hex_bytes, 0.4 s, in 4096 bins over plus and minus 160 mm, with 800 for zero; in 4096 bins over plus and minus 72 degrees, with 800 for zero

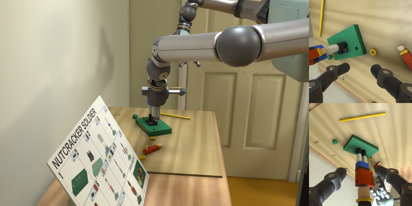R 94 340 1553, -24 86 -44, 88 1 -47, 45, tips 0 -32 145, 23 102 129, 0 31 147, -23 102 129. L 17 453 1233, 0 83 56, -6 56 -82, 33, tips 0 26 145, 23 -103 129, 0 -25 146, -23 -103 129. Base. Camera 590, 1 32 95, 100 -2 0

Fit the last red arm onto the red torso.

8068027F88047FC7FEA508008008008008008008008008008008008007BFA0B8346F58EF4FEBCD800800800800800800800800800800800800800800800
